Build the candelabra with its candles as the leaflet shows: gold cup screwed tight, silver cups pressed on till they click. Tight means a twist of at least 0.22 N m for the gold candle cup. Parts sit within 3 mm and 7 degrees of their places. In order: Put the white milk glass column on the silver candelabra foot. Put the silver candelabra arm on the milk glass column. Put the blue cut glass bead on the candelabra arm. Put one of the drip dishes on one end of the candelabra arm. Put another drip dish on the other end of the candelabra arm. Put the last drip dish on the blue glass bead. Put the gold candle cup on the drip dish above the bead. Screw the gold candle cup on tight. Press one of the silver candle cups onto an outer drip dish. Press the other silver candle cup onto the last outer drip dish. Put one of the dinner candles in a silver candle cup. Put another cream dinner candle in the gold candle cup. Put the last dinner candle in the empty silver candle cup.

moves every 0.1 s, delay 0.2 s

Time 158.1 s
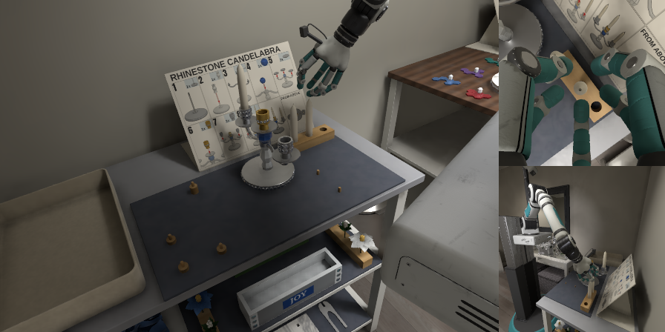C535 R533595477443582508574547548040t500472646i527491647m516522647r483522647l474491647e576479393

hold
R499499498
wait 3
R502512498
R503526498500500499500
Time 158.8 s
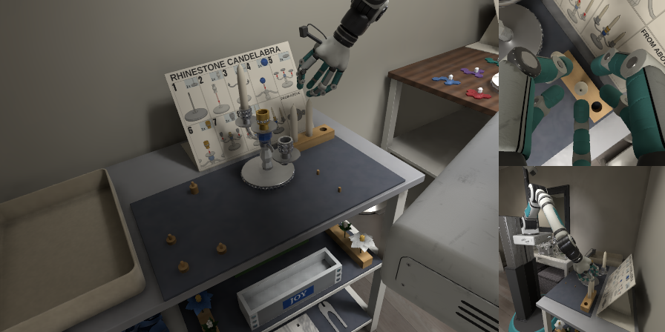C535 R533595476443582508574547548040t500472646i527491647m516522647r483522647l474491647e576479393

R503538498
R503542498500500499500
R503540498
R501532499
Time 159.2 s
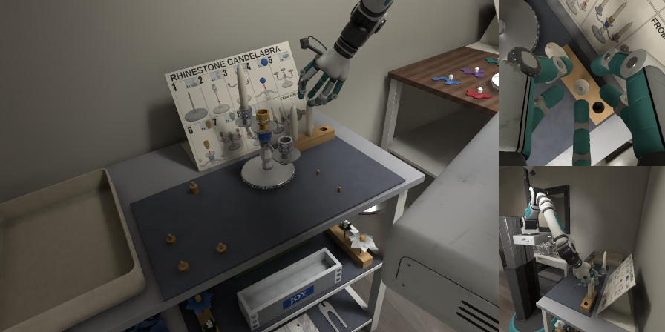C535 R534605476444582508574546548040t500472646i527491647m516522647r483522647l474491647e576485396

R500522498
R500515498t500501500i498501500m498498500r501499500l502501500
R501510499t500505500i495502500m496495500r503496500l505502500
R501509499
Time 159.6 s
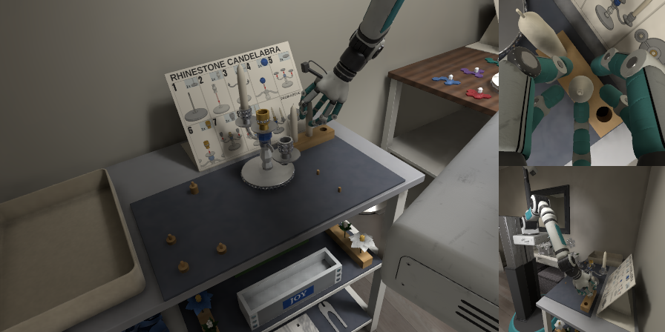C535 R534620476444582507574546548040t500472646i527491647m516522647r483522647l474491647e576495400

R500504499t500505500i495502500m496495499r503496500l505502500
Rt500505500i495501500m496495499r504496500l505502500
Rt500505500i495501500m496495500r503496500l505501500
Rt500505500i495501500m497496500r504496500l506501500
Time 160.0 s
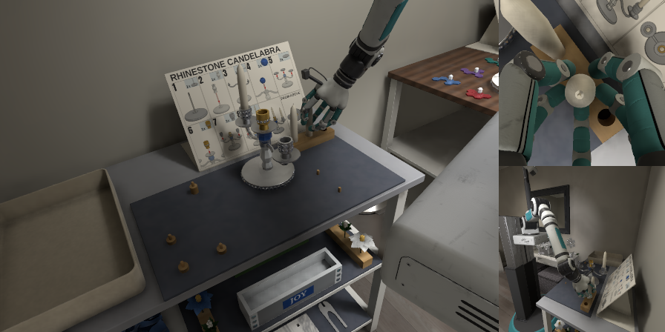C535 R534624476444582508574546548030t500477646i522493647m513518647r486519647l478493647e576498401

Rt500500499r501499500l506502500
R500499499t500500499i499500499m500500499r500500499l506502499
Rt500505498i493502497m496494497r504494497l505502497
Rt500511496i487504493m492489493r509488493l511504493
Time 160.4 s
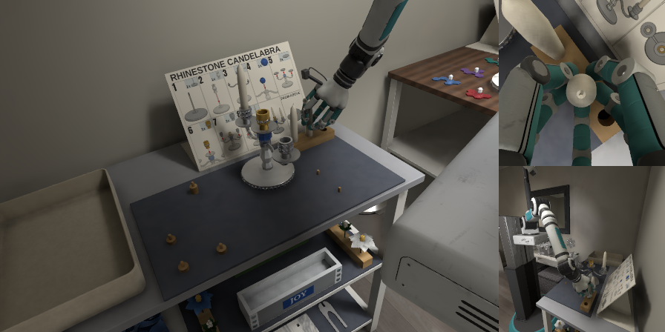C535 R534624476444583508575546548023t500480647i519494648m510514648r488517648l483494648e576498401

Rt500515493i480506488m488483488r512483489l517506488
Ri480506488m488483488r512484489l518506488
R500497499l517506489
R499486499
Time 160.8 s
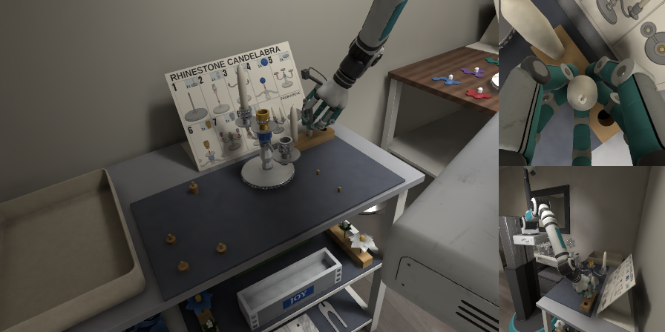C535 R534624476444583508575546548020t500481647i518494647m510513647r488516647l484495647e576498401

R499473499i481505489
R499458499
R499449499
R500445498500500500500
